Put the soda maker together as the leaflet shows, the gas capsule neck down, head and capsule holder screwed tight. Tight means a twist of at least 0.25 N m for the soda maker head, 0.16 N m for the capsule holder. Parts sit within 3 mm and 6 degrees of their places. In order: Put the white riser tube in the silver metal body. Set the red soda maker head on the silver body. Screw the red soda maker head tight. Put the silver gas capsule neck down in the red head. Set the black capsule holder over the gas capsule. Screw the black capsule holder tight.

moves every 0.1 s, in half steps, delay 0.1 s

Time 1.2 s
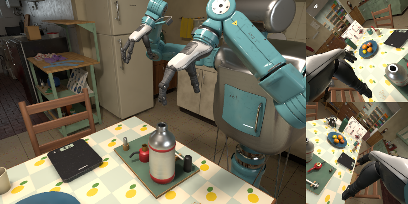C525 R484549463500600500415500448096t515488623i521606624m504606625e503552526 L518553374500600500585500552096t515512623i521394624m504394625e582549349

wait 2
R500502500 L500502500
Re505496506 Le506496499
Re508490510 Le508492498
Re510488514 L500500500e510490500
Re511488515 Le510492500
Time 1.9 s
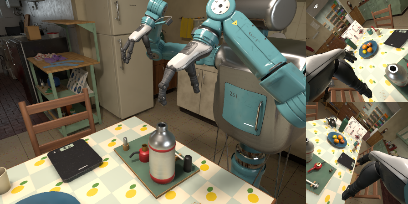C525 R484549463500600500415500448096t515488623i521606624m504606625e504551527 L517553374500600500585500552096t515512623i521394624m504394625e583548349

R498502499e513484516 Le513488502
Re515484517 Le514488500
R500502500e516482519 Le517486500
Re516478519 Le517484500
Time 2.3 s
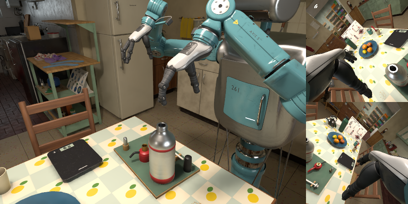C525 R484549463500600500415500448096t515488623i521606624m504606625e506548530 L517553374500600500585500552096t515512623i521394624m504394625e586546349

Re516476519 Le517482500
Re516478519 L500502500e516484501
Re516476519 Le516482501
Re516476516 Le516482501
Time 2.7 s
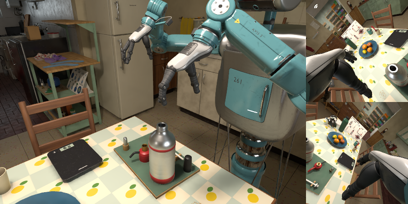C525 R484549463500600500415500448096t515488623i521606624m504606625e510543534 L517553374500600500585500552096t515512623i521394624m504394625e589542349

R500500500e516476516 Le515482503
Re516474516 Le515480503
Re516474516 Le515480503
Re514474515 Le515480503
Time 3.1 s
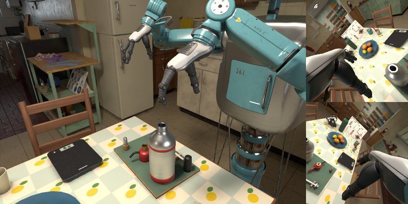C525 R484549463500600500415500448096t515488623i521606624m504606625e513538538 L517553374500600500585500552096t515512623i521394624m504394625e593538350

Re514474512 L500498500e515480503
R500498500e512478511 Le512484504
Re509484508 Le508488503
Re505488506 L500498500e506490502
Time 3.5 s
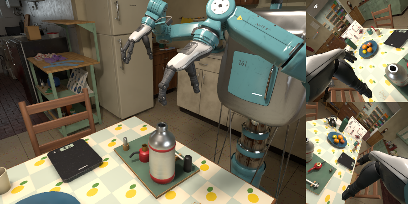C525 R484549463500600500415500448096t515488623i521606624m504606625e516533540 L518553374500600500585500552096t515512623i521394624m504394625e596534351

Le504492501
R500498500
hold
hold
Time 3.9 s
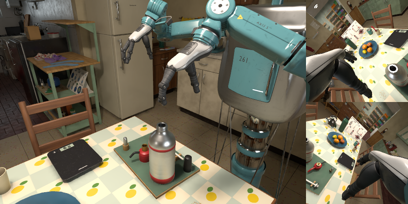C525 R484549463500600500415500448096t515488623i521606624m504606625e517531541 L518553374500600500585500552096t515512623i521394624m504394625e596532351

R500498500
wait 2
L500500500 B501500501
B510497505
B525494512
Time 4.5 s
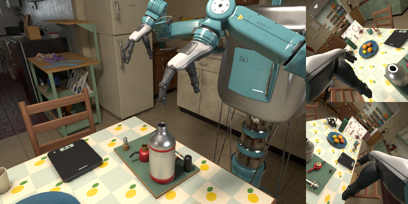C525 R484549463500600500415500448096t515488623i521606624m504606625e516531541 L518553374500600500585500552096t515512623i521394624m504394625e596532351

B539491519
B547489523
B546489523
B537491518
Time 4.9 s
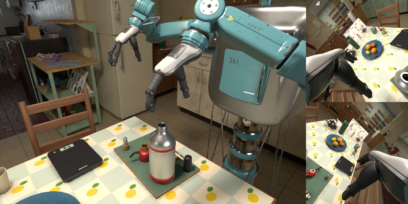C525 R469549450500600500417500444096t515488623i521606624m504606625e498531530 L507553363500600500582500557096t515512623i521394624m504394625e588532344

B522495511
hold
hold
hold
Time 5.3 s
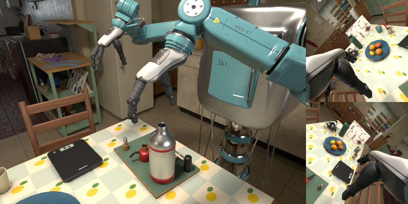C525 R459549440500600500420501440096t515488623i521606624m504606625e484531521 L500554355500600500580499560096t515512623i521394624m504394625e581532339

hold
hold
hold
hold
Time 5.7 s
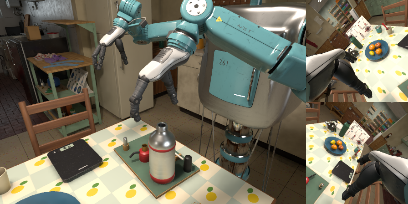C525 R460549441500600500420500441096t515488623i521606624m504606625e485531522 L501553355500600500580500560096t515512623i521394624m504394625e582532340

hold
hold
hold
hold
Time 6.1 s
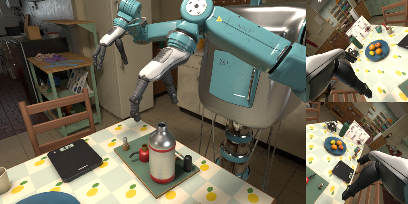C525 R460549441500600500420500441096t515488623i521606624m504606625e485531522 L501553355500600500580500560096t515512623i521394624m504394625e582532340

hold
Ri501500500m501500500
Ri502500500
Rm502500500
hold
Ri501500500
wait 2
R509494494500492500500t500501500i500496501m500498500 L504504515t500499500i500501500m500502500
R520488485500482500500t500507501i500490501m500493500 L512508535t500493501i500507501m500507500
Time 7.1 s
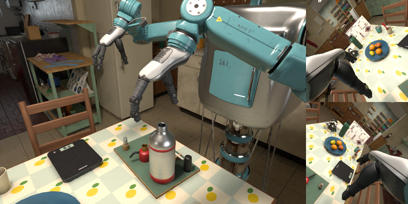C525 R460549441500600500420500441096t515488623i524605624m506606625e485531522 L501553355500600500580500560096t515512623i521394624m504394625e582532340

R537478472500470500500t500512501i500486501m500488500 L523516565t500489501i500512501m500512500
R549468464500458500500t500515501i500488500m500488500 L532522588t500485501i500514501m500512500e484514516
R558462458500450500500t500513500i500489500m500488500 L535526604t500487500i500512500m500512500e481492514
R561462455500446500500t500512500i500489500m500488500 L537526611t500488500i500511500m500512500e476462513
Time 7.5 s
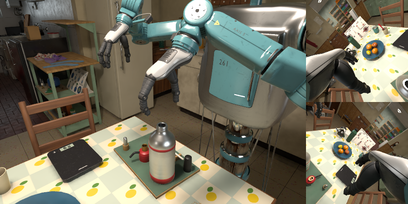C525 R467544436500600500434500425079t515499624i524591626m506595625e484530519 L505556368500600500580500560081t515501624i521406626m504405625e580535342

R561462455498448499500t500513500i500489500m500488500 L538526614t500487500i500511500m500512500e469444517
R556466458498452499500t500506500i500496500m500489500 L539530612501502498500t500486500i500512500m500512500e462438527
R542474468500464500500t500504500i500496500m500495500 L537540608t500488500i500512500m500512500e457440541
R526482479500476500500t500503500m500496500 L534552602t500490500i500512500m500512500e455460551
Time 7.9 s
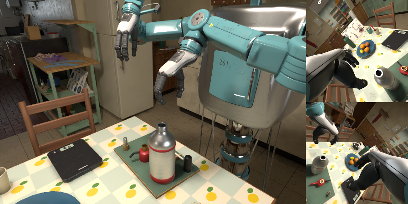C525 R480537426500600500466500406052t515513624i524580626m506581625e481528509 L513562392500600499581501559051t515486624i521420626m504419625e573525346

R513492492500488500500i500497500 L528568593t500493500i500506500m500505500e455502559
R504498498t501514498i500492499m500493498 L522580581t500498500i500504500m500505500e460540558
Rt500501500i500498500m500499500 L514590564t500501500m500501500e470554550
Ri500501500 L509600547t500495499i500506499m500504499e484574540
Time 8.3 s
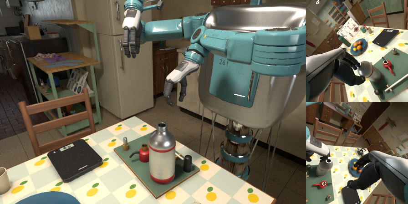C525 R483534424499600500477500403044t515518624i524576625m506577625e480527506 L519576411500600500581500559031t515476624i521431626m504429625e564524357

L503606534t500498500i500501500m500501500e503602531
L498610523t500495499i500503499m500502499e521618526
L495612514t500501500i500498500m500500501e535620524
L493612510i500498500e543614525
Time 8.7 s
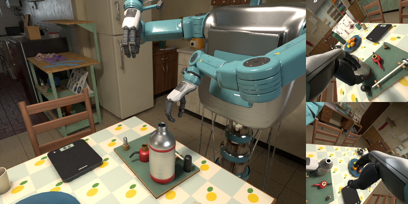C525 R483534424499600500477500403045t515517624i524577625m506577625e480527506 L520598419501600500581499559026t515474624i521434625m504432625e563543365

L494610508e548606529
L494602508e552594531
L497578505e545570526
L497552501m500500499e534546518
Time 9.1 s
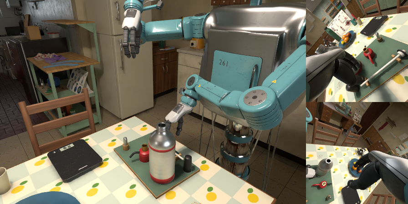C525 R483534424499600500477500403045t515517624i524577625m506577625e480527506 L519621422501600500581499559028t515475624i521432625m504432626e573566372

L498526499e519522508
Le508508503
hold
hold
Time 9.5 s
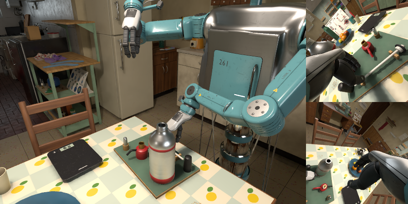C525 R483534424500600500477500403045t515517624i524577625m506577625e480527506 L518628422500600500581500559028t515475624i521432625m504432625e577572375

L493510507t500499500i500501500e505512513
L488524514t500494499i500504499m500501500e512524528
L487536515t500499500i500501500m500500501e518530534
L489540512501500503500t500495499i500503499m500502500e520528534
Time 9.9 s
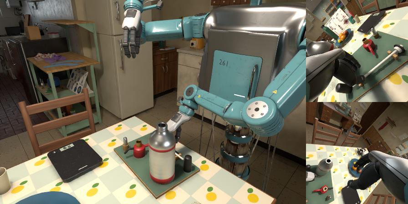C525 R483534424500600500477500403045t515517624i524577625m506577625e480527506 L517630423501600500581499559026t515474624i521433625m504432625e578574377

L494538508t500501501i500500501e524526529
L498532503t500498500i500501500e523524523
L500520500t501492498i500505499m500503499e514516512
Lt500499500i500501500m500501500
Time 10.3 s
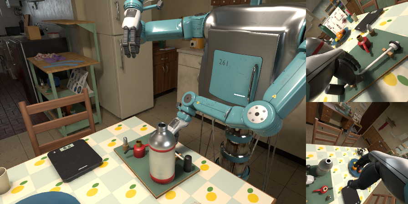C525 R483534424499600500477500403045t515517624i524577625m506577625e480527506 L516638425500600500581500559022t515471624i521435625m504433625e583580384

Lt500494499i500504500m500502500
Lt499503501i500498501m500499501
Lt500496499i500503499m500502499
Lt500500501i500503500m500504500
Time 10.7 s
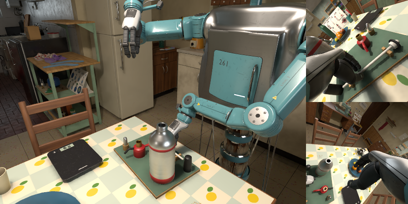C525 R483534424499600500477500403045t515517624i524577625m506577625e480527506 L516639425500600500581500559015t516467623i521438625m504435625e583580384

Lt500499501
Lt500500501i500502501m500503501
Lt500497500i500503500m500504500
Lt500496500i500504500m500505500
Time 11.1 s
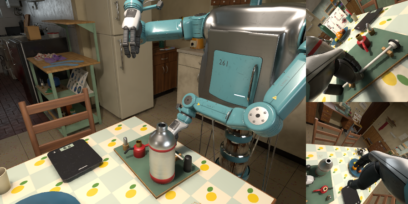C525 R483534424499600500477500403045t515517624i524577625m506577625e480527506 L516639425499600500581500559011t515466624i521441625m504439625e583580384

Li500505500m500505500
Lt500501500i500504500m500505500
Li500501500m500505500
Lt500497499i500502499m500501499
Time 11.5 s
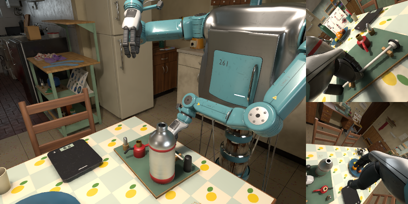C525 R483534424499600500477500403045t515517624i524577625m506577625e480527506 L516639425499600500581500559005t515465625i521444626m504444625e583580384

Lt501488497i500505498m500501499
Lt501481494i499510496m500502498
Lt502481493i499511495m500505497
Li499512495
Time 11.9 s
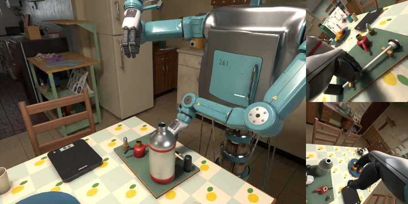C525 R483534424499600500477500403045t515517624i524577625m506577625e480527506 L516639425499600500581500559003t516463624i521445625m504445625e583580384

R500500500
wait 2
L500486500
L500468500
L500448500
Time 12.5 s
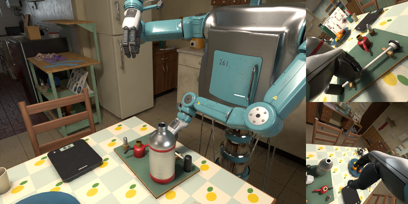C525 R483534424500600500477500403045t515517624i524577625m506577625e480527506 L516637425499600500581500559002t516462624i521446625m504445625e583580384

L501432498503500502500
L501410498513500506500
L502394494519502511500e500484454
L500386486529502518500e511484439
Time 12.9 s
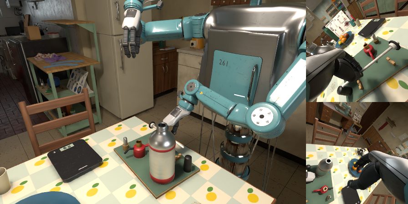C525 R483534424500600500477500403045t515517624i524577625m506577625e480527506 L516620425496600506581500559002t516462624i521446625m504445625e583579380

L497384476539502525500e528488432
L497386466548504529500e550494425
L494390459555506533500e565498424
L494394457557504537500e575498428
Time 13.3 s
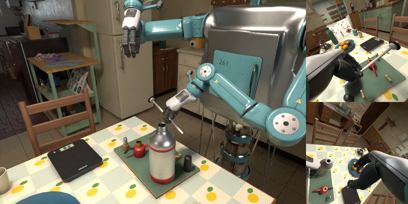C525 R483534424500600500477500403045t515517624i524577625m506577625e480527506 L515596421478591535583498556002t516462624i521446625m504445625e588576366

L494396457557504537500
L494398457558504535500
L492404455558506535500
L488422448558506535500
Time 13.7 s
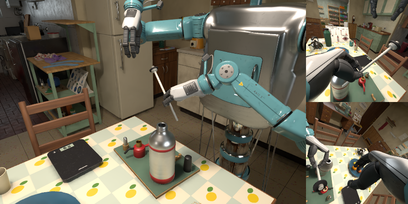C525 R483534424500600500477500403045t515517624i524577625m506577625e480527506 L513573413460561568585498552002t516462624i521446625m504445625e603575353

L483446437558504535500
L478480426558504535500e563490473
L478506424552504534500e543468459
L480514435541502526500
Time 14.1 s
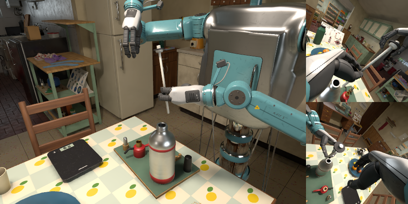C525 R483534424499600500477500403045t515517624i524577625m506577625e480527506 L509562401453518586588499548002t516462624i521446625m504445625e617574347

L485512451526498515500
L491508474513498506500
hold
hold
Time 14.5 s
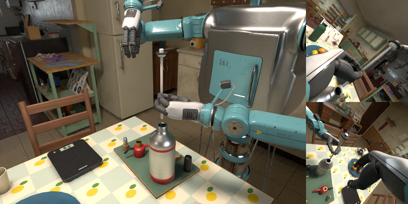C525 R483534424499600500477500403045t515517624i524577625m506577625e480527506 L507563392452499588588501548002t516462624i521446625m504445625e619565339

hold
hold
R508502488 L502514501504500501500
R520504475 L501530503506500502500
R536508452 L500544500
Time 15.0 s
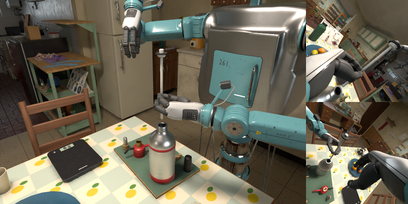C525 R485534422500600500477500403045t515517624i524577625m506577625e480527503 L507565393452497588588500548002t516462624i521446625m504445625e618565339

R548510434 L500552500
R557512425498500499500 L500560500
R558512423 L500562500
R557512425 L500552500
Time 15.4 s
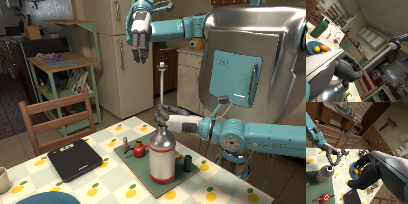C525 R493536411500600500477500403045t515517624i524577625m506577625e480527492 L507575393452496588588500548002t516462624i521446625m504445625e616565339

R555512428 L500540500
R542508444 L500522500
R527504465
R513502485
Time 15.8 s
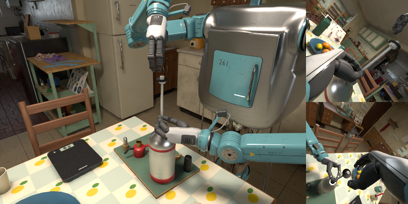C525 R504539396500600500477500403045t515517624i524577625m506577625e482527476 L507584393452496588588500548002t516462624i521446625m504445625e614565340

hold
Lt501484494i499513495
R500502500501498498500 L500500500
hold
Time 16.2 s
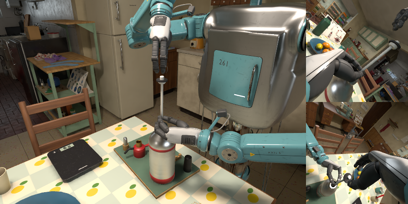C525 R506539394500600500477500403045t515517624i524577625m506577625e483527474 L507584393452496588588500548002t516462624i522446625m504445625e614565340

R500500500500500500500
R499506502
R501520506499500502500
R503532507498500503500
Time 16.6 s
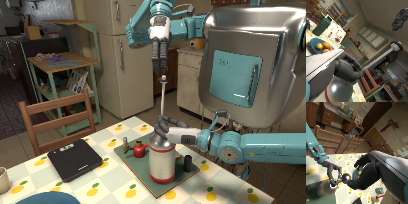C525 R506539394500600500477500403045t515517624i524577625m506577625e483527474 L507584393452496588588500548002t515462624i522446625m504445625e614565340

R502536504
R501534503
R501530503
R502520501
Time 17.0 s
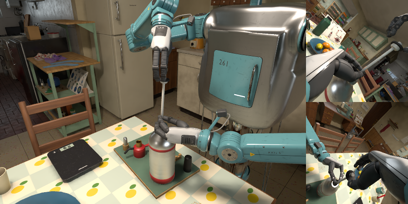C525 R506546395499600499477499403045t515517624i524577625m506577625e483532477 L507584393452496588588500548002t515462624i522446625m504445625e614565340

R500510500
hold
R500500500
Rt500503500i500497500m500497500
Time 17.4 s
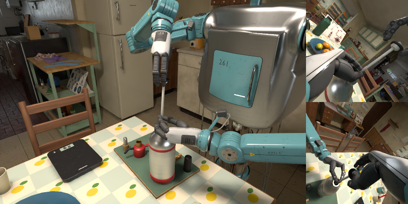C525 R506549395499600499477499403045t515517624i524577625m506577625e483533478 L507584393452496588588500548002t515462624i522446625m504445625e614565340

Rt500505500i500495500m500495500
Rt500505500i500495500
Rt500505500i500495500m500495500
Rt500504500i500495500m500495500
Rt500504500i500496500
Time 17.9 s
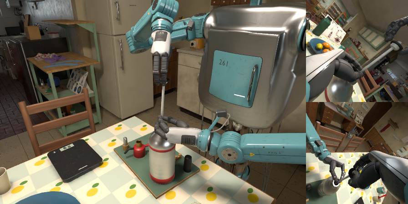C525 R506549395499600499477499403035t515521624i524572625m506572625e483533478 L507584393452496588588500548002t515462624i522446625m504445625e614565340

Rt500501500i500499500m501500500
Rt501514497i499493498m500495498 Lt503484494i498513494m501505498
Rt502526491i499487496m500489495
Rt503528490i498486496m499488495
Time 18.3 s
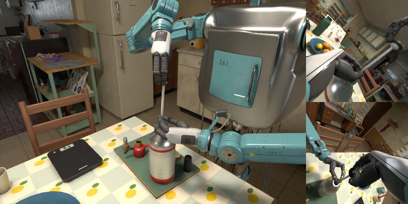C525 R506549395499600499477499403028t515525624i524569625m506567625e483533478 L507584393452496588588500548002t516462624i522446625m504445625e614565340

Rt502525492i498484496
Rt502520494i498485496m500491497
Rt502518495i499487497m500493498
Rt501511497i499492498m500496499
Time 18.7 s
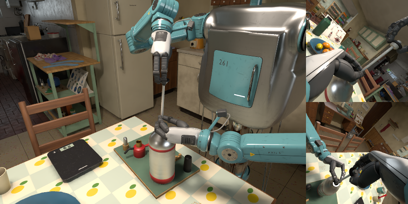C525 R506549395499600499477499403025t515527624i524569625m506565624e483533478 L507584393452496588588500548001t516463624i522447625m505445625e614566340

Rt501506499i499494499m500499500 Lt501491497i499506497m500502499
Rt501504499i499495499 Lt500499500i500500501m500501500
Rm500500501 Lt500501500i500499500m500499500
Rt501505499 Lt500501500i500499500m500498500
Rt501506499m500499500 Lt500502499i500498499m500497499
Rt501507499i499494499 Lt500502500i500497500m500497500
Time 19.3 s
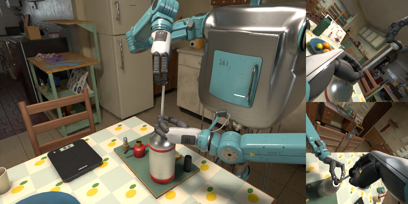C525 R506549395499600499477499403028t515525624i524569626m506566625e483533478 L507584393452496588588500548005t516465624i522445625m505444625e614566340

Lt500509500i500489500m500491500
Li499489500m500491500
Lt500506500m499493500
hold
